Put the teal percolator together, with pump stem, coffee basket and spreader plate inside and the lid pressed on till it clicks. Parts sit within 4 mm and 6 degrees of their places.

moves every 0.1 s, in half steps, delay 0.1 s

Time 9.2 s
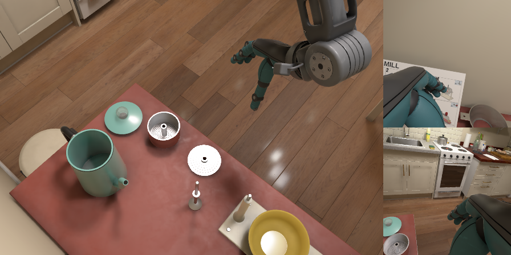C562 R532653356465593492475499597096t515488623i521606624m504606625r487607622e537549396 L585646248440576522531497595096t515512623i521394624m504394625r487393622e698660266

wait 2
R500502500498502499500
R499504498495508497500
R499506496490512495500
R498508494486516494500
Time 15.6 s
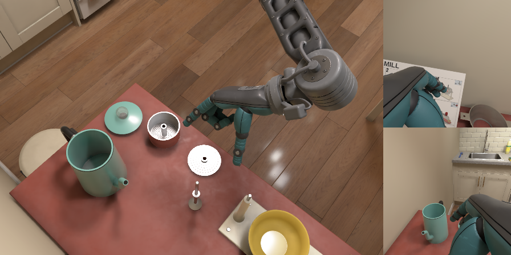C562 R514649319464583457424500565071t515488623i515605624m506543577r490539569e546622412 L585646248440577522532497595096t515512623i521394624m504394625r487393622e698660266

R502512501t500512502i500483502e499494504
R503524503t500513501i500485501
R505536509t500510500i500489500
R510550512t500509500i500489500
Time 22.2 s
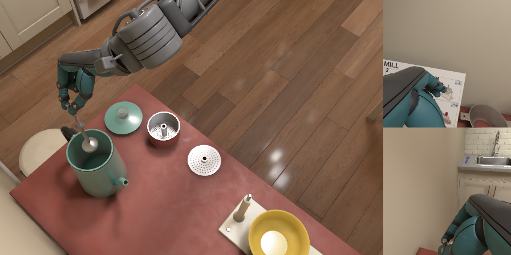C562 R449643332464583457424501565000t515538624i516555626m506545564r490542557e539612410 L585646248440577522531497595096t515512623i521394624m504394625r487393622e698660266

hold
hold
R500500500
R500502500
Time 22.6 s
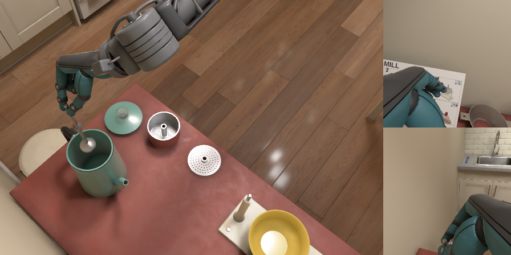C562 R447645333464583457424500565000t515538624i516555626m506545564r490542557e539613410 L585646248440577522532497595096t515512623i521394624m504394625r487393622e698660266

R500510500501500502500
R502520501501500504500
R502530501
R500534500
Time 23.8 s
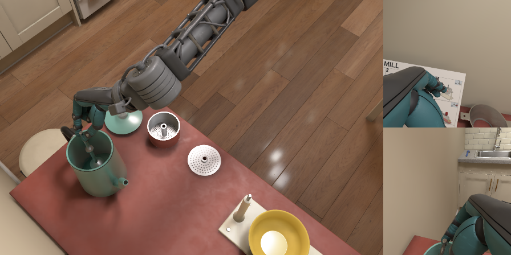C562 R448673333463582457424499564000t515538624i516555626m506545564r490542557e543623407 L585646248440577522532497595096t515512623i521394624m504394625r487393622e698660266

R500550500
R500544500
R500536500
R500528500
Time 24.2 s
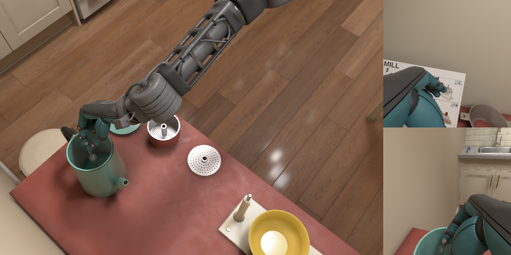C562 R448685333463582457424499564000t516537624i517555625m506545564r490542557e545629403 L585646248440577522532497595096t515512623i521394624m504394625r487393622e698660266

R500520500
R501516502500502500500
Rt499505498i500496499e498498499
R500502500
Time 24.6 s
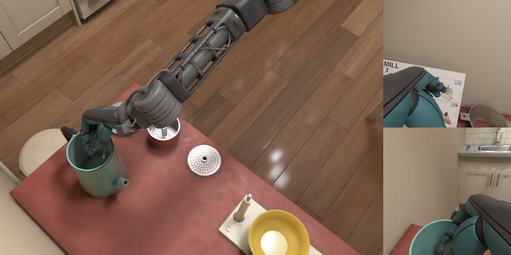C562 R448690333462582457424499565000t516540624i517551624m506545564r490542557e546631402 L585646248440577522532497595096t515512623i521394624m504394625r487393622e698660266

hold
Rt500505499
hold
hold
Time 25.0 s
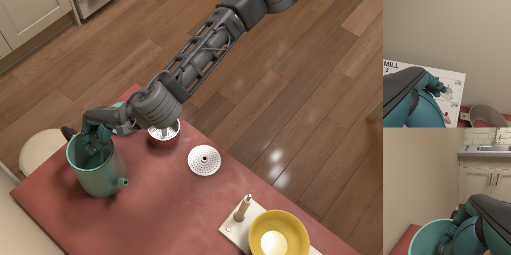C562 R448690333462582457424499565000t516540623i517551624m506545564r490542557e545630402 L585646248440577522532497595096t515512623i521394624m504394625r487393622e698660266

Rt500502499i500498499m500500502r500500501
Rt500495500i499506501m500501504r500499504
Rt500489501i499513501m500500505
Rt499489501i498513501m500499508r500499507
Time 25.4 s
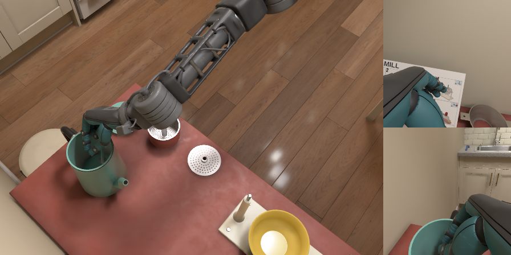C562 R448690333462582457424499565000t515538624i516554625m506545567r490541559e545630402 L585646248440577522532497595096t515512623i521394624m504394625r487393622e698660266

R500502500m500498505r501499507
Rm500499504r501500506
Rt500499500r500500504
Ri500501500
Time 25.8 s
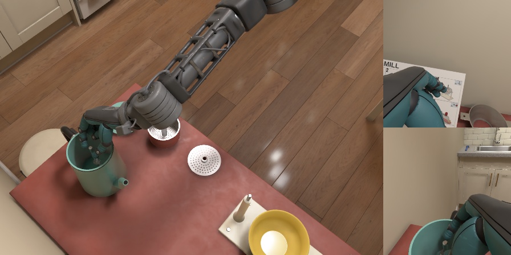C562 R448690333462582457424499565011t515528625i515565626m506543573r490540566e545630402 L585646248440576522532497595096t515512623i521394624m504394625r487393622e698660266

hold
Rr500501501
R501496502r500501500
R503488503
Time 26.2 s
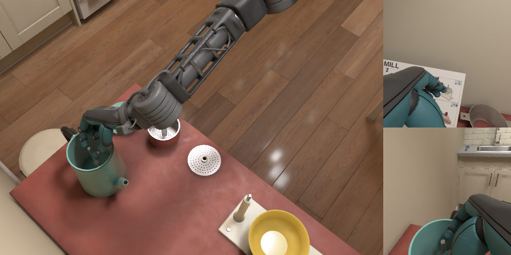C562 R448690333462582458424499565011t515528625i515566626m506544574r490540568e545630402 L585646248440577522532497595096t515512623i521394624m504394625r487393622e698660266

R507476509r500500499
R512466513r500500498
R516464518
R516464520
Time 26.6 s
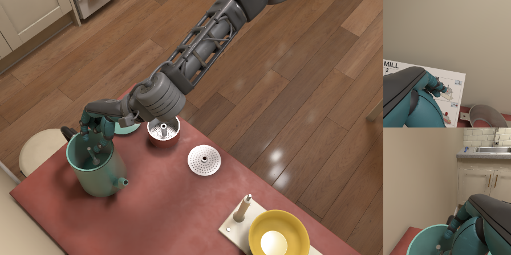C562 R450684335462582457424499565012t515528625i515566626m506544574r490541567e545628406 L585646248440576522532497595096t515512623i521394624m504394625r487393622e698660266

R516472518
R512482513
R507492509
hold
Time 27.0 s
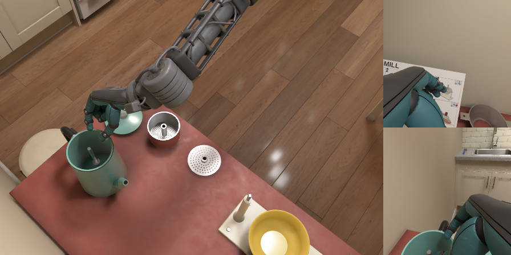C562 R453679339462582457424499565012t515528625i515566626m506544574r490541566e546622412 L585646248440576522532497595096t515512623i521394624m504394625r487393622e698660266

R500500500
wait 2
R505498503
R511492509502500499500
R522496519503500497500e498472523
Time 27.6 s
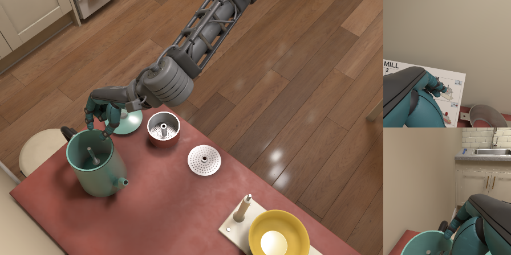C562 R453679339462582457424499565012t515528625i515566626m506544574r490541566e546621413 L585646248440577522532497595096t515512623i521394624m504394625r487393622e698660266

R534506526505498495500e501464531
R547520534508498491500e503462532
R557532540513500488500e502462530
R561542545518500484500
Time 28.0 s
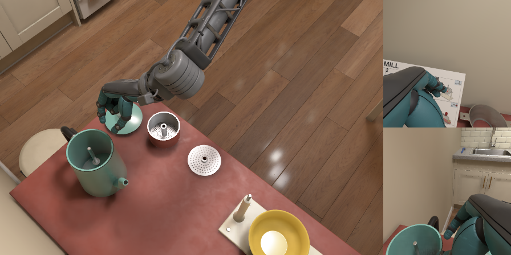C562 R461680345465585460424499565012t515528625i515566626m506544574r490541566e546615420 L585646248440576522532497595096t515512623i521394624m504394625r487393622e698660266

R561550545522500481500
R561554545523498479500
R560556543523498479500
R555552538520500482500
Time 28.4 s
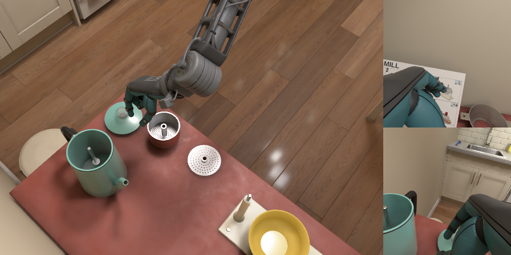C562 R475691355477594474423499564012t515528625i515566626m506544574r490541566e546609424 L585646248440577522532497595096t515512623i521394624m504394625r487393622e698660266

R547550532515500487500
R537546527510500491500
R529540521507500494500
R518530513
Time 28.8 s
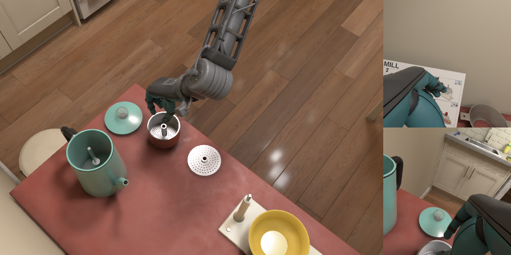C562 R485702363487598485423500564012t515528625i515566626m506544574r490541566e548611425 L585646248440577522532497595096t515512623i521394624m504394625r487393622e698660266

R508524506503500497500
R502514501
hold
hold
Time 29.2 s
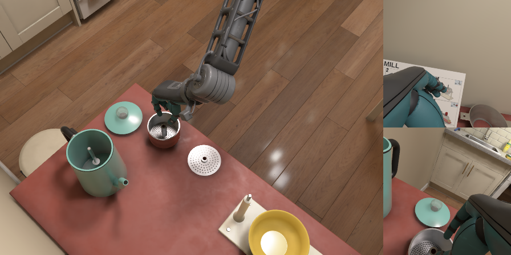C562 R488707364490599487423500564012t515528625i515566626m506544574r490541566e549614424 L585646248440577522532497595096t515512623i521394624m504394625r487393622e698660266

hold
hold
R498510499
R498520499
R498530499
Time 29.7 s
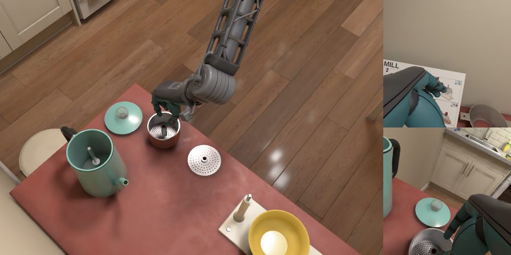C562 R488707364489599487423500564012t515528625i515566626m506544574r490541566e550615424 L585646248440577522532497595096t515512623i521394624m504394625r487393622e698660266

R497534497
R496532495498500501500
R497528497e503518489
R498520499
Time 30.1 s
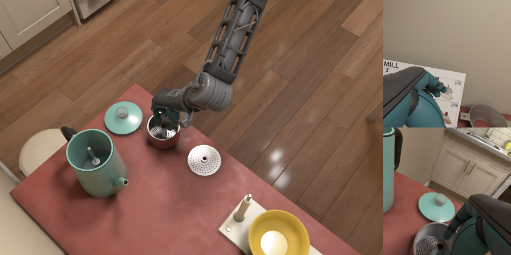C562 R487714364490599487423501564012t515528625i515566626m506544574r490541566e552621422 L585646248440577522531497595096t515512623i521394624m504394625r487393622e698660266

R498514499
hold
hold
hold
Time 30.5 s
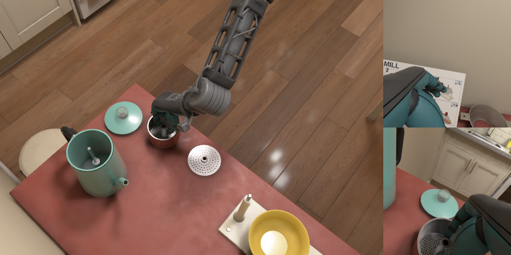C562 R487718363489598486423501564012t515528625i515566626m506544574r490541566e552623421 L585646248440577522532497595096t515512623i521394624m504394625r487393622e698660266

hold
Rt500506500i500495500
hold
Rt500506500i500494500
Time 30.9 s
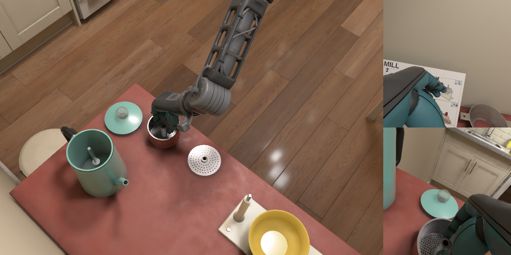C562 R487718363489598486423501564008t515531625i515563626m506544574r490541566e552623421 L585646248440577522532497595096t515512623i521394624m504394625r487393622e698660266

Rt500506500i501494500
Rt500502499i500497499
Rt501506498i501494498m500500499r500500499
Rt502511496i502490496m500500497r500500497
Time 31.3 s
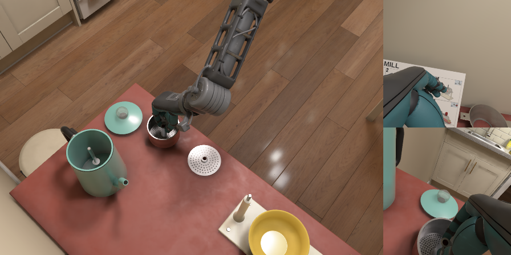C562 R487718363489598486423501564004t515533625i515560626m506544574r490541566e552623421 L585646248440577522532497595096t515512623i521394624m504394625r487393622e698660266

hold
Rt501512497i502489497m500500497r500500497
Rt500504499i500496499m500500497r500500497
R500498500t500503499i500497499m500500497
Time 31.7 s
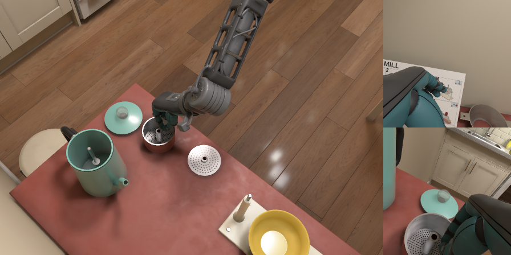C562 R487718363489598486423501564000t516541623i517553624m507544571r490541562e552623421 L585646248440577522532497595096t515512623i521394624m504394625r487393622e698660266

R500490500t499499502i499501502m500500504r500499504
R500478500
R499472498t499501501i500499501r500500504
R499484498
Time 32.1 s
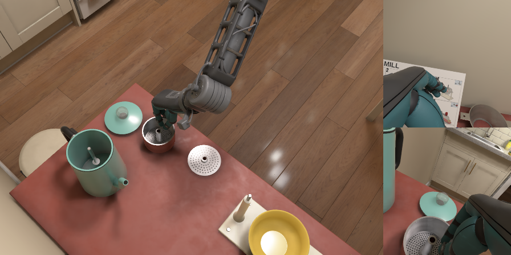C562 R487715363489598486423500564000t515540624i516554626m507543573r490540565e551622421 L585646248440577522532497595096t515512623i521394624m504394625r487393622e698660266

Rt500507498i501493498m500500499r500501499
Rt501511496i502489496m500500497r500500497
R500500500
R497498497t501503498i501497498m500500499r500500499
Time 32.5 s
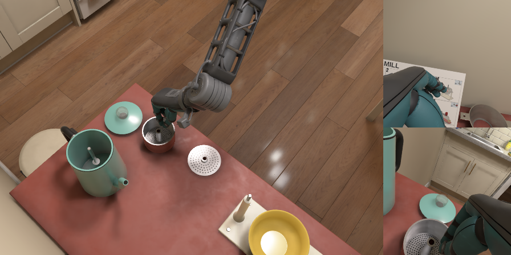C562 R487713363489598486423501564000t515542624i517552625m507544572r490540564e551620422 L585646248440577522532497595096t515512623i521394624m504394625r487393622e698660266

R495496495t501492500i499508500m500500502r500500502
R493496491t500486500i498514500m500500503r500500503
R490496488
R490498486
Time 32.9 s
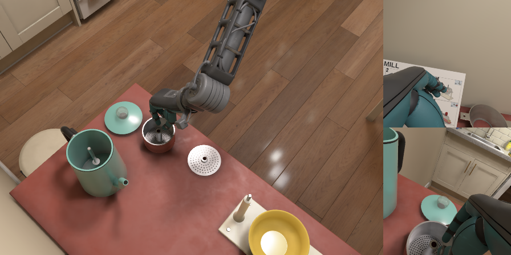C562 R486713362489598486423501564005t515532624i516561625m507544574r490540565e551621421 L585646248440577522532497595096t515512623i521394624m504394625r487393622e698660266

R490502488
R493506491
R496508495
R498512499
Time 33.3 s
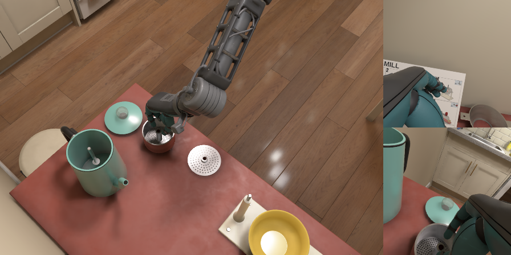C562 R484713360489598486423501564012t515528624i515566625m507544574r490540566e551623419 L585646248440577522531497595096t515512623i521394624m504394625r487393622e698660266

R499514498
R502516499
R500514500
R498512501
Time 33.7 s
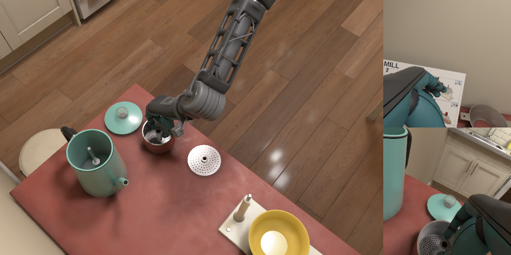C562 R484716359489598486423501564012t515528624i515566625m507544574r490540566e551626418 L585646248440577522532497595096t515512623i521394624m504394625r487393622e698660266

R500508500
hold
hold
hold
Rt500504500i500496500
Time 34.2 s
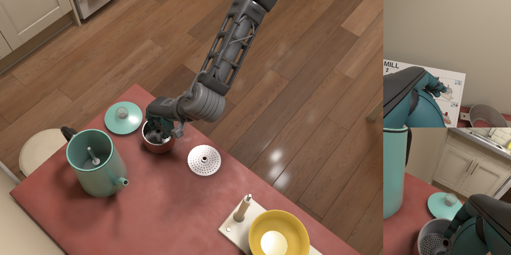C562 R484718359489598486423501564012t515528624i515566625m507544574r490540566e552627417 L585646248440577522532497595096t515512623i521394624m504394625r487393622e698660266

hold
Ri500496500
Rt500503500i500496500
Rt500503500i500496500
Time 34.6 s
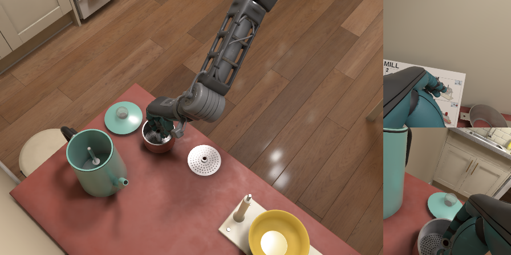C562 R484718359489598486423501564007t515531624i515562625m507544574r490540566e552627417 L585646248440577522532497595096t515512623i521394624m504394625r487393622e698660266

Ri500495500
Rt500501500i500497499
Rt501506498i501494497m500500498r500500498
Rt501510497i502490496m500500497r500500497
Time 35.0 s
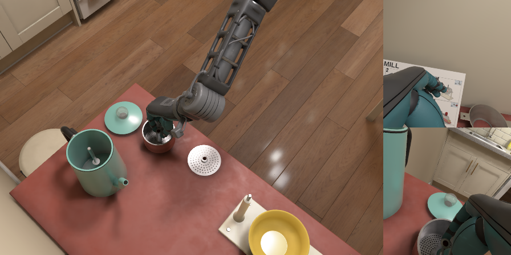C562 R484718359489598486423501564005t515532624i516559626m507544574r490540566e552627417 L585646248440577522532497595096t515512623i521394624m504394625r487393622e698660266

Rt501511497m500500497
Rm500500497r500500497
Rt501507498i501493498m500500497r500500497
Rt501503499i500496499m500500497
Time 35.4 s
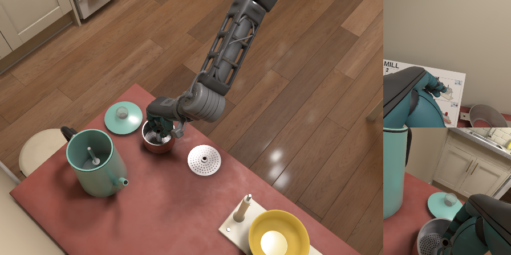C562 R484718359489598486423501564003t515533624i516559625m507544570r490540562e552627417 L585646248440577522532497595096t515512623i521394624m504394625r487393622e698660266

Ri500497499m500500497r500501497
Rm500500497r500501498
Rr500501499
hold
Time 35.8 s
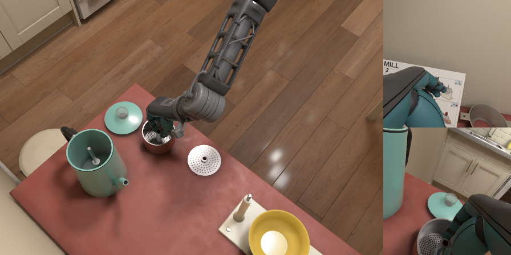C562 R484718359489598486423501564004t515532624i516559625m507544567r490541559e552627417 L585646248440577522532497595096t515512623i521394624m504394625r487393622e698660266

R500498500
R500488500
R499474498
R498456499
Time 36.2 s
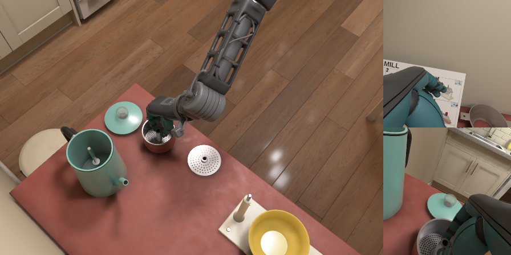C562 R484716359489598486423501564004t515532624i516559625m507544566r490541559e552626418 L585646248440577522532497595096t515512623i521394624m504394625r487393622e698660266

R496438499
R493420496
R490406493t501504499m500500501e473432514
R484396488t501505499i501495499
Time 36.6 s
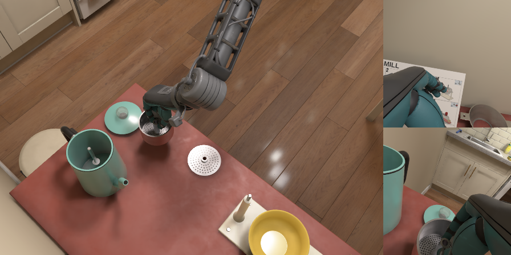C562 R483701359489598486423500564004t515532624i516559625m507544566r490541559e549618421 L585646248440576522532497595096t515512623i521394624m504394625r487393622e698660266

R479394483t501506499i501494499m499500500
R471398477t501508498i501493498m500500498r500501499
R462404469i501492497m500500497r500501498
R449414460t501509497i501491497r500501498
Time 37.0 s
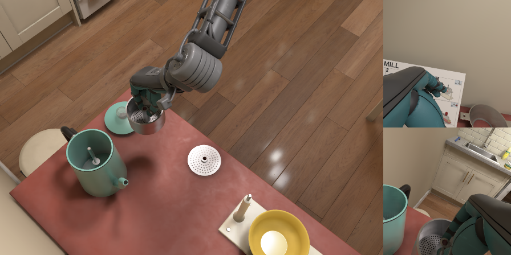C562 R477679354489598486423500564003t515533624i516559625m507544566r490542558e544605422 L585646248440576522532497595096t515512623i521394624m504394625r487393622e698660266

R437434454m500501498r500501498
R428458446t501506499i501495499
R425480442t501504499i501496499m500500501r500500501
R430500445t501505499i501495499
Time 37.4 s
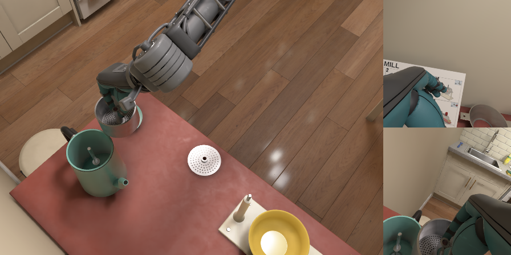C562 R463666344490599486423501564004t515533624i516559625m507545563r490543556e541614412 L585646248440577522531497595096t515512623i521394624m504394625r487393622e698660266

R440514451t501506498i501493498
R452520462t501508497i501492497m500500499r500500499
R463522473501500502500i501491497
R477520484t501510497i501491496
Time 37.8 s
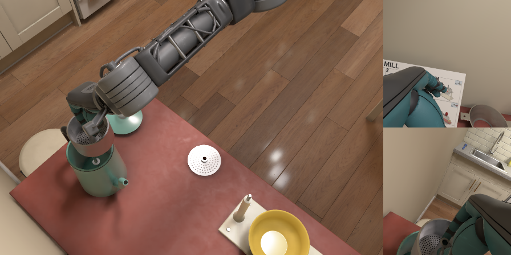C562 R450669334490599486423501564003t515533624i516559625m507545564r490543557e537622394 L585646248440577522531497595096t515512623i521394624m504394625r487393622e698660266

R489516491i501491497
R495510497
hold
hold
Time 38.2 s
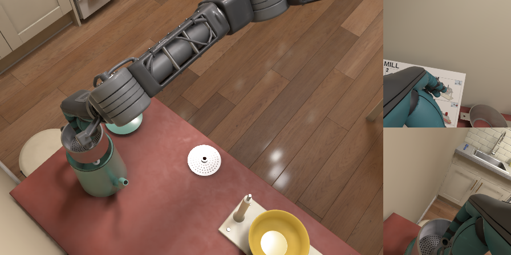C562 R448672332490599487423501564003t515534623i516559625m507545563r490543556e537623388 L585646248440577522532497595096t515512623i521394624m504394625r487393622e698660266

hold
R500500500501500504500
R499502498502500506500
R499506498502500508500
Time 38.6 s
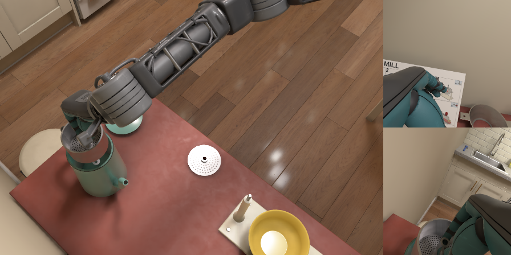C562 R448672333488598487423499564003t515534623i516559625m507545563r490543556e537623389 L585646248440577522532497595096t515512623i521394624m504394625r487393622e698660266

R499506498502500508500
R500508500
R500510500501500502500
R500514500
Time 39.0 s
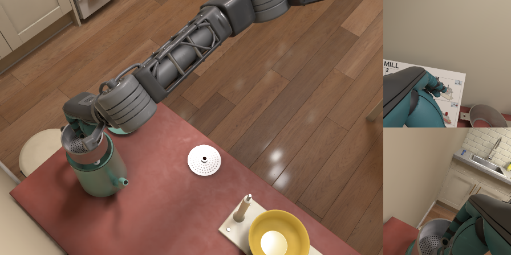C562 R448673333484598488423495564003t515534623i516559625m507545563r490543556e538624389 L585646248440577522532497595096t515512623i521394624m504394625r487393622e698660266

R500516500
R500514500
R500512500
hold
